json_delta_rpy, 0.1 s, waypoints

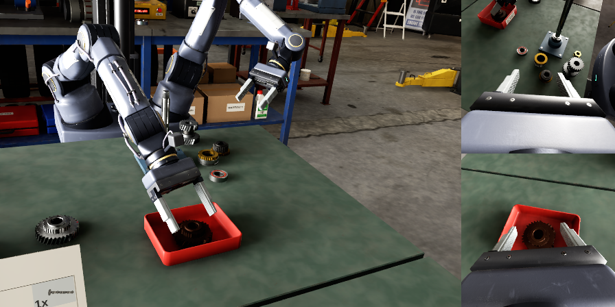R 803 -48 854, 72 26 -64, 34 -94 0, 91. L 444 267 965, 26 -72 -64, -94 -33 0, 78. Base. Camera 1486 -346 1362, -79 43 -43, 43 90 10

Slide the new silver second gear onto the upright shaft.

{"right": {"position": {"x": -14.3, "y": -33.8, "z": 44.2}, "rotation": {"roll": 0.0, "pitch": -0.1, "yaw": 0.2}, "grip": 0.95}, "left": {"position": {"x": 0.1, "y": -0.4, "z": 0.2}, "rotation": {"roll": 0.6, "pitch": 0.0, "yaw": 0.1}}, "base": {"forward": 0.2, "left": 0.8, "turn_left": 0.0}}
